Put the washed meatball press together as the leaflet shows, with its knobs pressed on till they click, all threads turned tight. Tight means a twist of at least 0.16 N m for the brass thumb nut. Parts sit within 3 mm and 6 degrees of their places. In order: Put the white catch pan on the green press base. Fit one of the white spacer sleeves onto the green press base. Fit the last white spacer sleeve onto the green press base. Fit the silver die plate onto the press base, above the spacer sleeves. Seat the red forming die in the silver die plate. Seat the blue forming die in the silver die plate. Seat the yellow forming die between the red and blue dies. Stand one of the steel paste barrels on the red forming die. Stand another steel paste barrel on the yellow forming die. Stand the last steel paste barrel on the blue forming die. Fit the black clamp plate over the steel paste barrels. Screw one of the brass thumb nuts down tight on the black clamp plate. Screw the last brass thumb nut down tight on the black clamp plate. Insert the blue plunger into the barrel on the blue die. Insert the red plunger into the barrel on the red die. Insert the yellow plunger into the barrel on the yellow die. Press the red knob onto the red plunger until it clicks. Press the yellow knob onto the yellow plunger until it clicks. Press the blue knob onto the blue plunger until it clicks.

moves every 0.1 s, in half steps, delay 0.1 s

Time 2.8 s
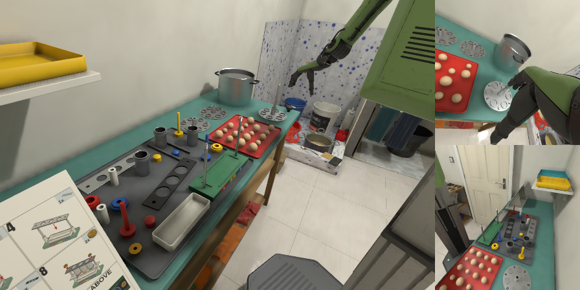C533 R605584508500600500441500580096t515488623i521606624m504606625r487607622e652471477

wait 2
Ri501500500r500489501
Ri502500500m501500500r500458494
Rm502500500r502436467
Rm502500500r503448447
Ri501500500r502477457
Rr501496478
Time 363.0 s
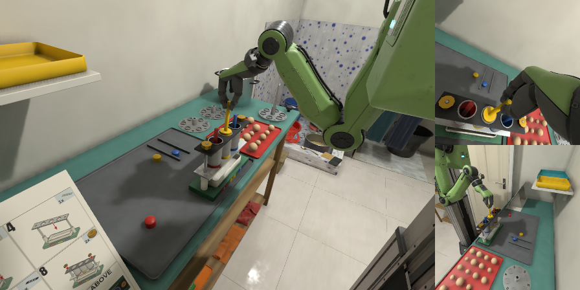C533 R515568409500600501430499572004t515536624i524554626m506555625r490544555e588566378

R501550498501492498500
R501550498501492498500
R500544500
R500534500500496500500
R500524500
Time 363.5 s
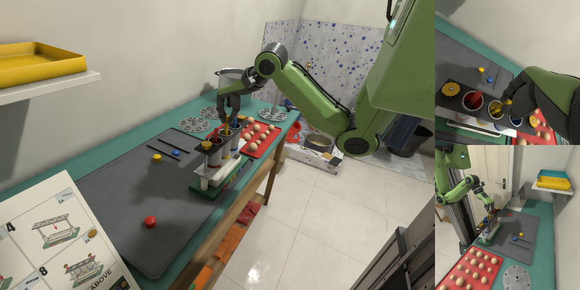C533 R515580408502600502426500567004t515536624i524554626m506555625r490544555e595567373

R500512500
hold
hold
Rt500504499i500498499m500498499
Rt500499500i500499500m500499500
Rt500498500i500502500m500502500
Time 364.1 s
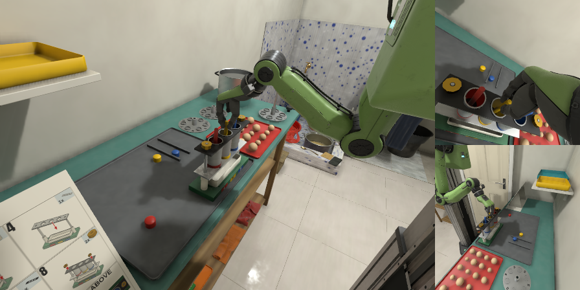C533 R515584408502600502425500566004t515536624i524554626m506556625r490544555e596567372

Rt500497500i500503500m500503500
Rt500497500i500504500m500504500
Rt500493500i500509500m500508500r500499502
Rt500486500i500516500m500515500r500497506
Rt500486500i500516500m500515500r500497507
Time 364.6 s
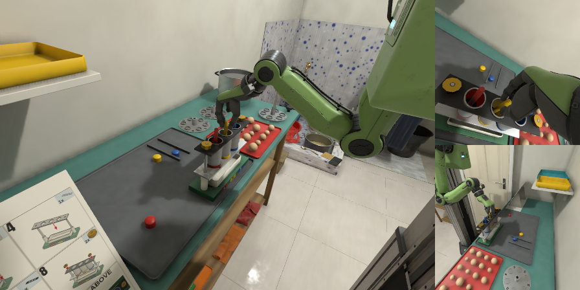C533 R515584408502600502425500566014t515531625i524559626m506560626r490543556e596567372

Rr500498507
Rr500500505
Rr500500503
hold
Rr500500501
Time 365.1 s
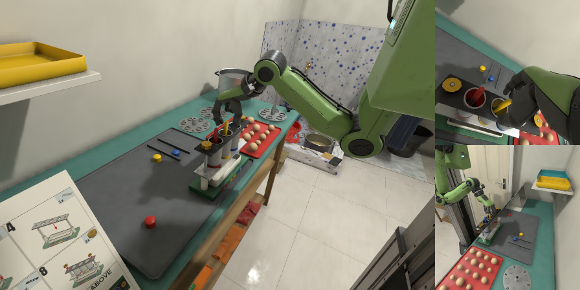C533 R515584408502600502425500566043t514518625i524575626m507575626r490540565e596567372

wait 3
R498494499
R498480499500502500500
R500466500
R500456500500504500500
R500454500500504500500
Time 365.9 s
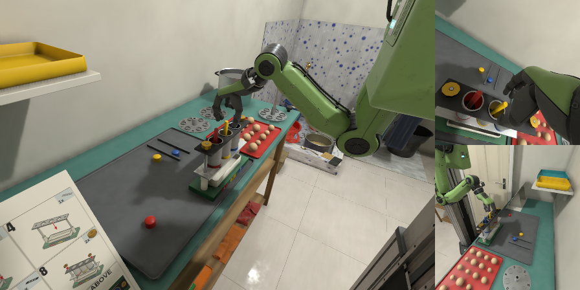C533 R515579408502600502426500567043t514517625i524575626m507575626r490541566e594567373

R500458500500504500500
R500470500
hold
R500496500
hold
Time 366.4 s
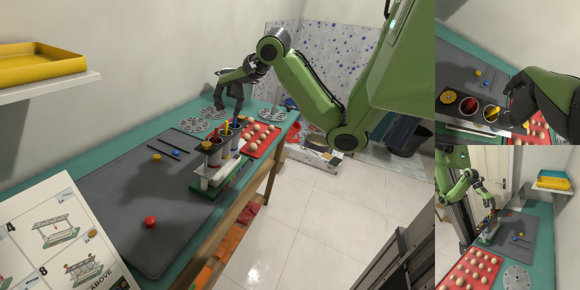C533 R515571408501600502428499569043t514517625i524575626m507575626r490541566e589567377

hold
B498500504
B494500516
R501500498 B487500534
B480499552
R500498496 B475499564
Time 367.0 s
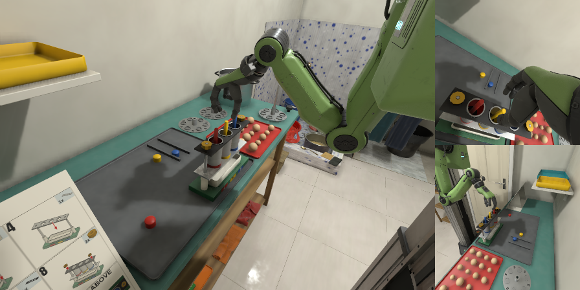C533 R512571403501600502424500565043t514517625i524575626m507575626r490541566e589567376

B473498570
B473498570
B475498565
B480499553
B485499538
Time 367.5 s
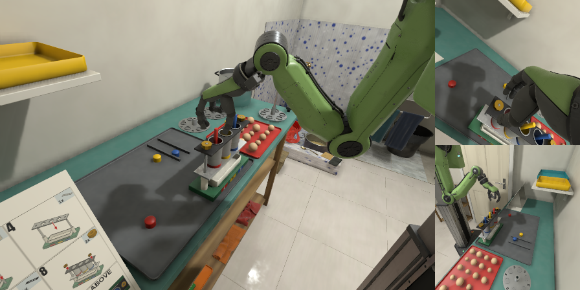C533 R504571378501600503410499544043t514517625i524575626m507575626r490541566e585567370

B492499521
R499502501
R500502503
hold
hold
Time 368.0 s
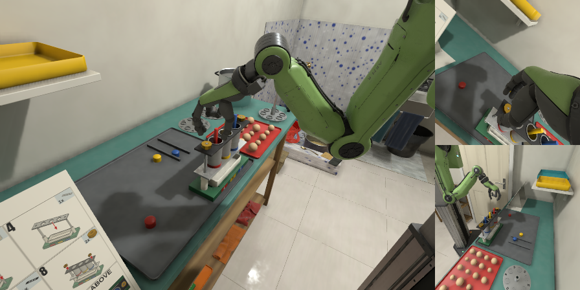C533 R503571373501600503408499540043t514517625i524575626m507575626r490541566e585567369

hold
hold
hold
hold
R480516499500496500500 B500500500
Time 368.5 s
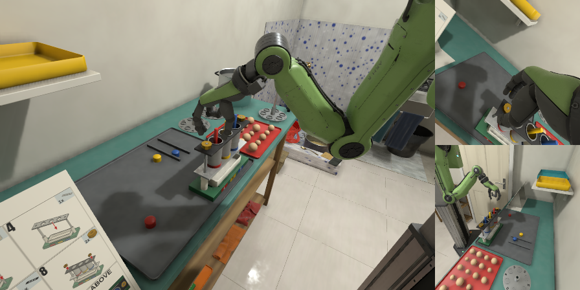C533 R504571373501600503408499540043t514517625i524575626m507575626r490541566e585567369

R460534499499494499500
R442550497499490499500
R434562493499488499500
R430570489497488500500
R431574485499486501500
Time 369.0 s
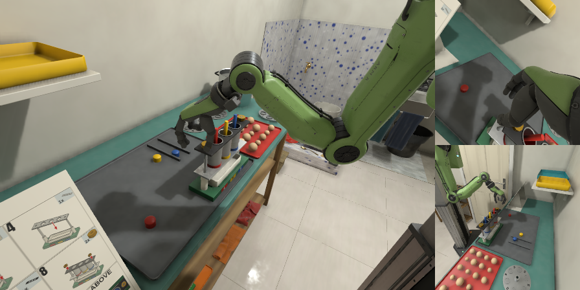C533 R491583372502600502406501533043t514517625i524575626m507575626r490541566e580567365

R434576479499484501500
R439580472499484501500
R440580465499484501500
R445580461499484501500
R453576459499484501500
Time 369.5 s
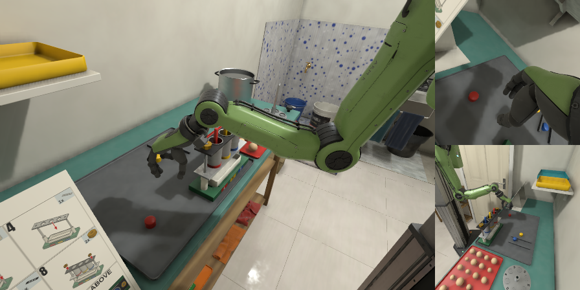C533 R475603366502600501402502520043t514517625i524575626m507575626r490541566e571567356

R462570456500484503500
R470560457500486503500
R476550460500488503500
R481540465500492503500
R487530471499494501500
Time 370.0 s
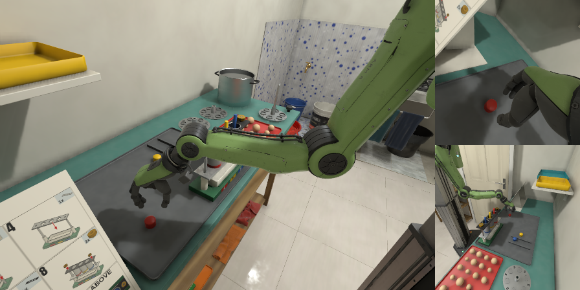C533 R466619355501600500400501507043t514517625i524575626m507575626r490541566e563565349

R494516481499496501500
hold
R500500500
R500500500500500500500
R500502500
R500514500
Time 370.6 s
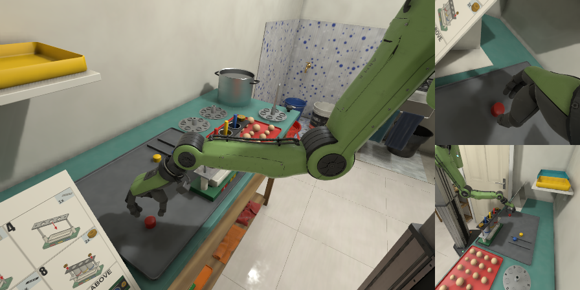C533 R465622352500600500400500505043t514517625i524575626m507575626r490541566e562565347

R500528500
R501534501
R499534501
R500528500
R500522500
